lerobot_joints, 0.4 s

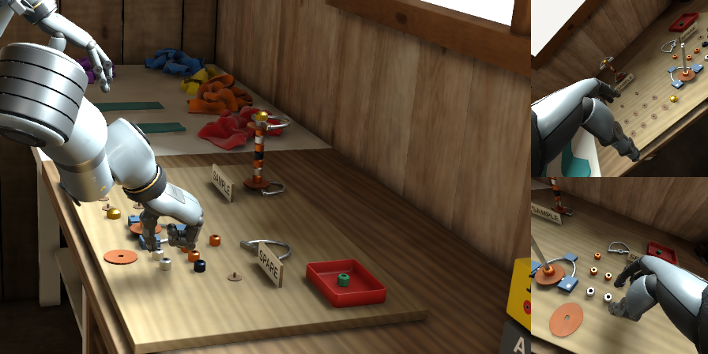R joints 84 78 -109 133 32 -42 114, 510 -108 72, -5 34 -94, 99 -8 -8, 17, tips 16 23 123, 26 70 125, 6 44 74, -13 40 66. L joints 14 39 16 144 52 -115 23, 440 300 241, -1 0 -100, -99 16 1, 96, tips 17 13 122, 29 -106 123, 6 -107 125, -18 -107 121. Torso joints 671. Base. Camera 117 -1359 630, 38 87 -32, 92 -38 7
{"right_j1.pos": 84.3, "right_j2.pos": 78.1, "right_j3.pos": -109.0, "right_j4.pos": 132.9, "right_j5.pos": 31.8, "right_j6.pos": -42.0, "right_j7.pos": 114.2, "right_grip.pos": 18, "right_thumb_x.pos": 16.5, "right_thumb_y.pos": 23.0, "right_thumb_z.pos": 123.3, "right_index_x.pos": 25.6, "right_index_y.pos": 69.8, "right_index_z.pos": 124.7, "right_middle_x.pos": 5.6, "right_middle_y.pos": 43.6, "right_middle_z.pos": 74.4, "right_ring_x.pos": -13.1, "right_ring_y.pos": 40.2, "right_ring_z.pos": 66.1, "left_j1.pos": 14.1, "left_j2.pos": 39.1, "left_j3.pos": 16.2, "left_j4.pos": 143.6, "left_j5.pos": 51.8, "left_j6.pos": -115.1, "left_j7.pos": 22.9, "left_grip.pos": 100, "left_thumb_x.pos": 16.9, "left_thumb_y.pos": 12.7, "left_thumb_z.pos": 121.9, "left_index_x.pos": 29.1, "left_index_y.pos": -106.0, "left_index_z.pos": 123.5, "left_middle_x.pos": 5.6, "left_middle_y.pos": -106.9, "left_middle_z.pos": 124.6, "left_ring_x.pos": -18.0, "left_ring_y.pos": -107.0, "left_ring_z.pos": 121.0, "t1.pos": 670.7, "forward.pos": 0.0, "left.pos": 0.0, "turn_left.pos": 0.0}

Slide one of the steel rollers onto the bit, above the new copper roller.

{"right_j1.pos": 82.8, "right_j2.pos": 77.3, "right_j3.pos": -110.0, "right_j4.pos": 131.5, "right_j5.pos": 28.7, "right_j6.pos": -40.7, "right_j7.pos": 115.4, "right_grip.pos": 18, "right_thumb_x.pos": 16.6, "right_thumb_y.pos": 23.0, "right_thumb_z.pos": 123.4, "right_index_x.pos": 25.3, "right_index_y.pos": 69.9, "right_index_z.pos": 124.7, "right_middle_x.pos": 5.6, "right_middle_y.pos": 43.8, "right_middle_z.pos": 74.2, "right_ring_x.pos": -13.1, "right_ring_y.pos": 40.3, "right_ring_z.pos": 67.0, "left_j1.pos": 14.0, "left_j2.pos": 39.1, "left_j3.pos": 16.1, "left_j4.pos": 143.8, "left_j5.pos": 51.7, "left_j6.pos": -115.1, "left_j7.pos": 22.9, "left_grip.pos": 100, "left_thumb_x.pos": 16.9, "left_thumb_y.pos": 12.7, "left_thumb_z.pos": 122.0, "left_index_x.pos": 29.1, "left_index_y.pos": -106.0, "left_index_z.pos": 123.5, "left_middle_x.pos": 5.6, "left_middle_y.pos": -106.9, "left_middle_z.pos": 124.6, "left_ring_x.pos": -18.0, "left_ring_y.pos": -107.0, "left_ring_z.pos": 121.0, "t1.pos": 671.2, "forward.pos": 0.0, "left.pos": 0.0, "turn_left.pos": 0.0}
